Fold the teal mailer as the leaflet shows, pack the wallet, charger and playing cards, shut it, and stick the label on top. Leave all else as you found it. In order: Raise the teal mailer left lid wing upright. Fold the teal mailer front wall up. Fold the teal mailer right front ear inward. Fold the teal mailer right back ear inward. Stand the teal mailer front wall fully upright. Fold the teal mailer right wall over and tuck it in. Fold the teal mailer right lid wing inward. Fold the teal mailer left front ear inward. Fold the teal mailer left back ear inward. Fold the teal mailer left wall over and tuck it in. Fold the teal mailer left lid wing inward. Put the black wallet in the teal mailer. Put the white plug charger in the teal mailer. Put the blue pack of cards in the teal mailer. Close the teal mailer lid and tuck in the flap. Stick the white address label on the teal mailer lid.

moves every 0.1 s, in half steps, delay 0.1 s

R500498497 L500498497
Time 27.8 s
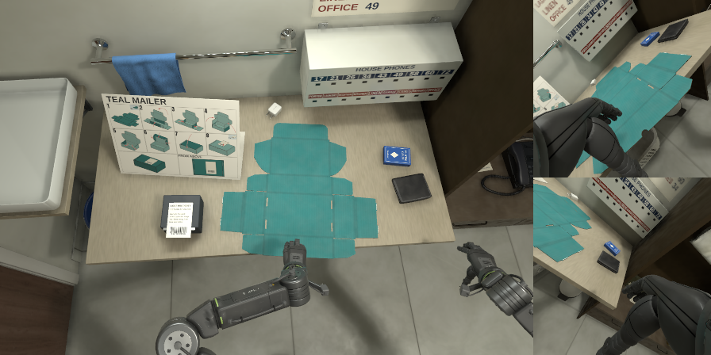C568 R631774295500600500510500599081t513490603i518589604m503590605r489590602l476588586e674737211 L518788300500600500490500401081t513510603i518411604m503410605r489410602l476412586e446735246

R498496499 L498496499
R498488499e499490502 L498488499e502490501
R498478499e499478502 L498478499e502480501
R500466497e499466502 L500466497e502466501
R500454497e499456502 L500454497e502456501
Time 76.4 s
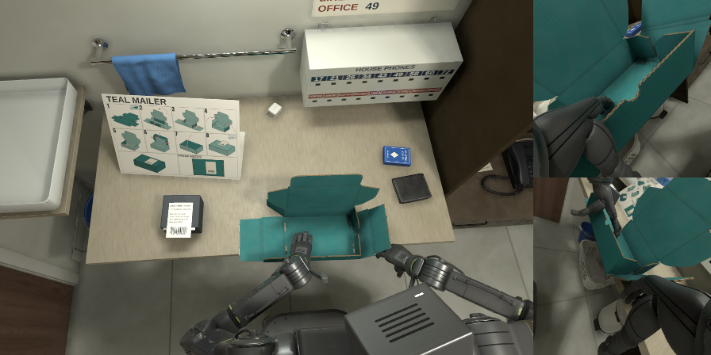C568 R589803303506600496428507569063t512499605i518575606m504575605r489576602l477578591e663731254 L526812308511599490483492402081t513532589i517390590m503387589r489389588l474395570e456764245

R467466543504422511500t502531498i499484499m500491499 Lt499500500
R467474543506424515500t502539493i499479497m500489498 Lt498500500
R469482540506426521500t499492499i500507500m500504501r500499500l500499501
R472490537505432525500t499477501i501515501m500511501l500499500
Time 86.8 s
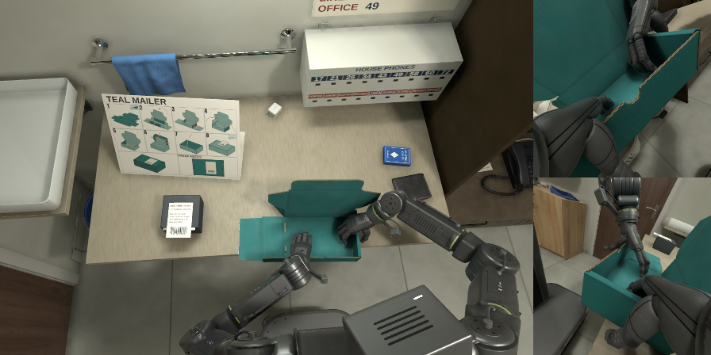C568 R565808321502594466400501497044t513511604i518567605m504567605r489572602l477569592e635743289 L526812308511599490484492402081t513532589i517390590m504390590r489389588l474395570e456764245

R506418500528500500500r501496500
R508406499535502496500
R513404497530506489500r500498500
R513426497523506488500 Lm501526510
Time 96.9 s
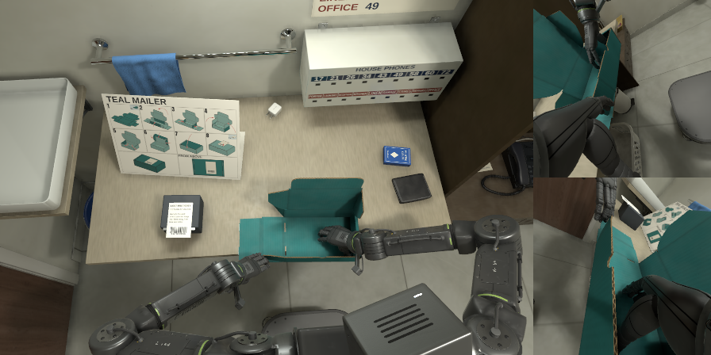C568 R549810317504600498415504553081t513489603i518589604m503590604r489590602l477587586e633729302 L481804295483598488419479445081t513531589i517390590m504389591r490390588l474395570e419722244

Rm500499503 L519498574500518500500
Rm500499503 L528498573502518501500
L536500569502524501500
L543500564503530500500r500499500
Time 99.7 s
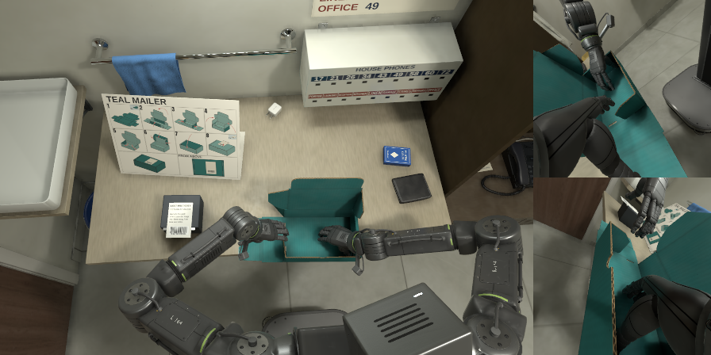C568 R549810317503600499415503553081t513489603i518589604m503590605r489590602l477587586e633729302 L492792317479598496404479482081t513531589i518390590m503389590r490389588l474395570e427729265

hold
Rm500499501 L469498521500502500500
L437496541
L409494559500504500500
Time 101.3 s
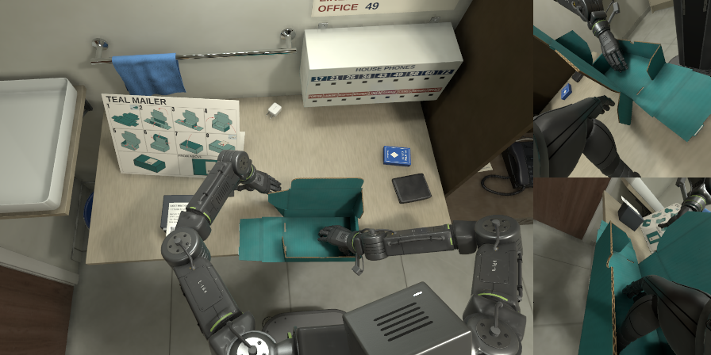C568 R549810317503600499415503553081t513489603i518589604m503590605r489590602l477587586e633729302 L489793358480598503404479518081t513531589i518390590m503389590r490389588l474395570e453725297

L542578525
L502572507503502500500
L464548496503494500500
L440520484501486498500
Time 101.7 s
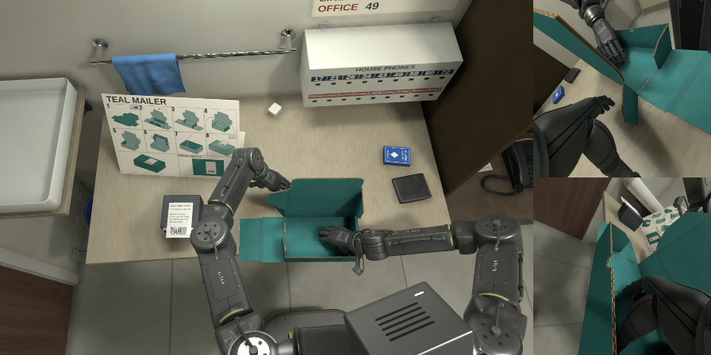C568 R549810317503600499415503552081t513489603i518589604m504590606r489590602l477587586e633729302 L493803361480598504405479522081t513531589i518390590m503389590r490389588l474395570e464729300

L429506472500480500500
L433500459500476500500
Rm499498501 L439498449500474500500
L451498438500472500500i499500500
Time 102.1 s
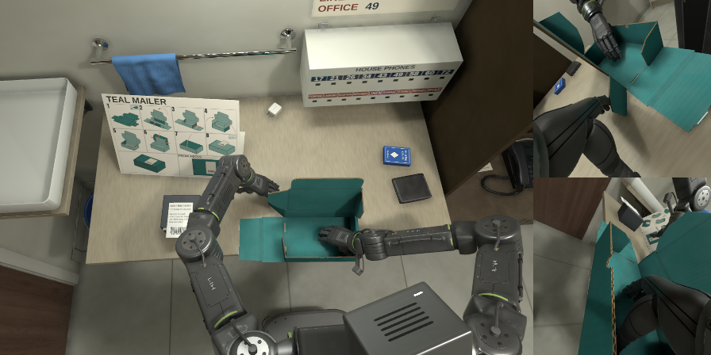C568 R549810317503600499415503553081t513489603i518589604m503590605r489590602l477587586e633729302 L482803354479598502403479509081t513531589i518390590m503389590r490389588l474395570e452730293

L461496428500472500500
L473496423500474500500
L486496420498474499500
L499498421498478499500i501500500
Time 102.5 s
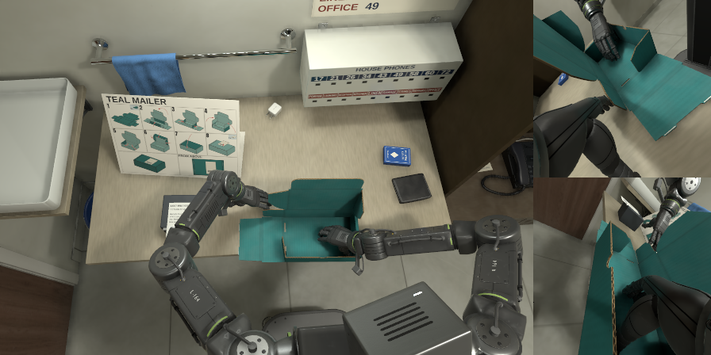C568 R549810317503600499415503553081t513489603i518589604m503590605r489590602l477587586e633729302 L478803343479598500402479495081t513531589i517390590m503389590r490389588l474395570e439729283

L509500421498480499500
L523502423498482499500
L533504426498482499500e467490462
Rm500498502 L547504432498480499500
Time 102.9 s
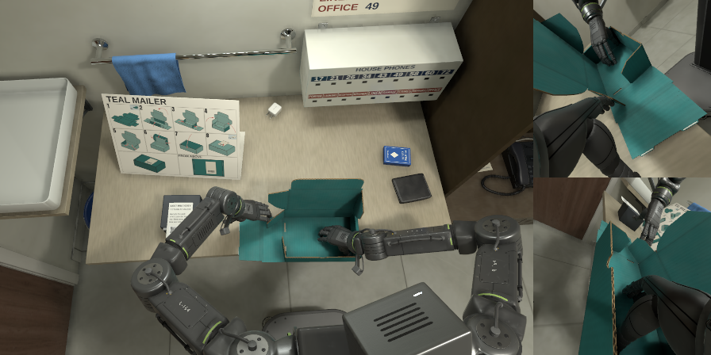C568 R549810317503600499415503553081t513489603i518589604m503590605r489590602l477587586e633729302 L480803333479598497403479486081t513531589i517390590m503389590r490389588l474395570e432728274

L554502438500476500500
L563500446497472503500
L569498456496466507500
L575496461495464509500
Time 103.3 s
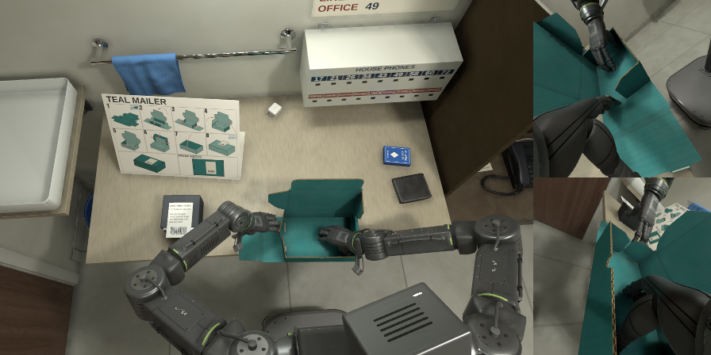C568 R549810317503600499415503553081t513489603i518589604m503590605r489590602l477587586e633729302 L488803324478597494406477473081t513531589i518390590m503389591r490389588l474395570e430728272

Rm500498503 L578496466495460512500m501500500
L578496469495458512500
R504516498 L580496473495456512500
Rm499498502 L579496483494454510500
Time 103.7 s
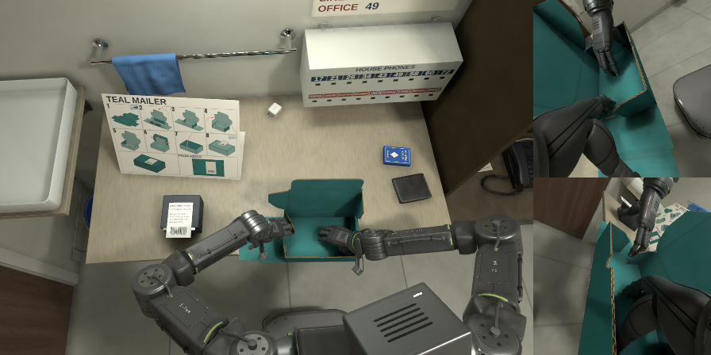C568 R549810317503600499415503553081t513489603i518589604m504590606r489590602l477587586e633729302 L500803318474596486416471454081t513531589i518390590m503390591r490389588l474395570e434732274

L579496493493452512500e555530541
L577496505491450511500e562528547
L571496512491452511500
L552498512494464508500
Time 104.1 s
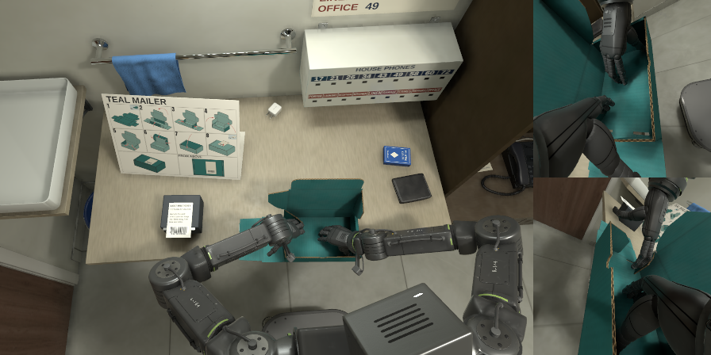C568 R549810317503600499415503553081t513489603i518589604m503589606r489590602l477587586e633729302 L512802318474593475432464436081t513531589i518390590m504389591r490389588l474395571e443737280

L526498509497482503500
L488500498503508497500
Rm499498501 L455502491506530492500l499498498
L431504489508546491500
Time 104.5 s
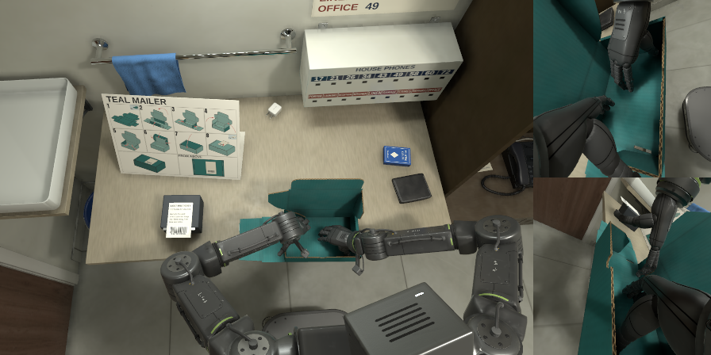C568 R549810317503600499415503553081t513489603i518589604m504590605r489590602l477587586e633729302 L513802318474593474434463434081t513531589i518390590m504389591r490389588l474395570e444737281

L420504493509552489500l499498498
L415502505509552486500
L415500515509546486500
L412500518507532485500
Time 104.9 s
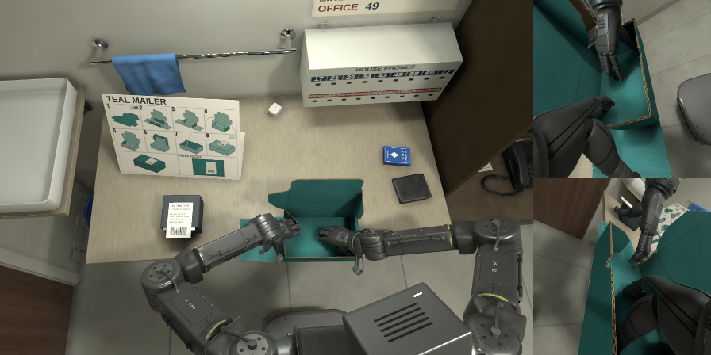C568 R549810317503600499415503553081t513489603i518589604m503590605r489590602l477587586e633729302 L499803319475596487415472455081t513531589i518390590m504389591r490389588l474394569e434731275

L413500513507518485500l501500500
L417496496507500488500
L424490475505486491500
L432486456504474495500
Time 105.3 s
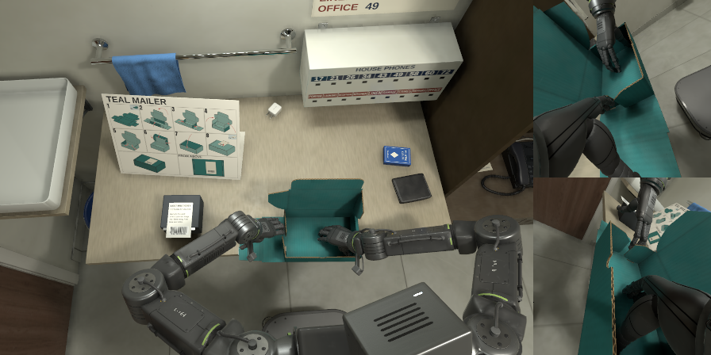C568 R548810317503600499415503553081t513489603i518589604m503589605r489590602l477587586e633729302 L488802319481598491412478457081t513531589i518390590m504389591r490389588l474395569e427726267

Rm499499503 L440484447501470498500
L458488457500476500500
hold
hold
